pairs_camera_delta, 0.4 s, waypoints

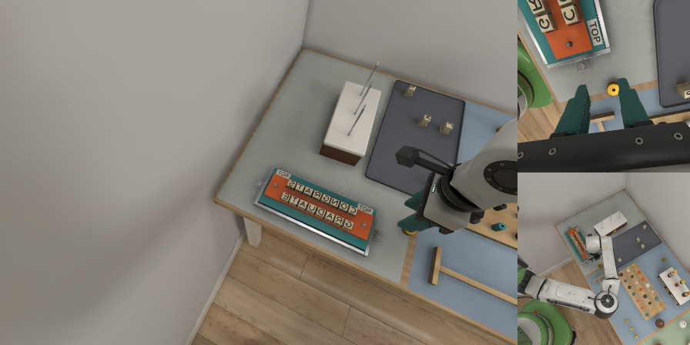R 296 82 472, 0 43 90, 51 -78 37, 38. Base. Head 11 64. Camera 1351, 0 -43 -90

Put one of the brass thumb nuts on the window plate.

position x=+42 y=+31 z=+38 rotation rx=+0.0 ry=+0.6 rz=+1.0 | base forward=+0 left=+0 turn_left=+0.0 | head pan=+0.2 tilt=-0.1
